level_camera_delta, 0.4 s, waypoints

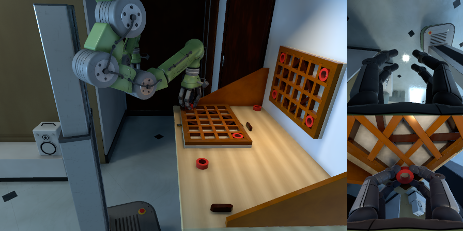R 79 402 971, -4 100 2, -69 -1 -73, 17, tips 19 -16 146, 18 17 146, -18 17 146, -18 -17 146. L -235 388 1400, 1 100 0, 11 0 -99, 30, tips 18 23 147, 18 -23 147, -18 -23 147, -18 23 147. Base. Camera 445, 1 43 90, 100 -1 0

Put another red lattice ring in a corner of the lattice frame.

R500501500500500500538t499480500i500520500m500515500r500486500 L500500500500500500499t500500500i500500500m500500500r500500500 B500500500
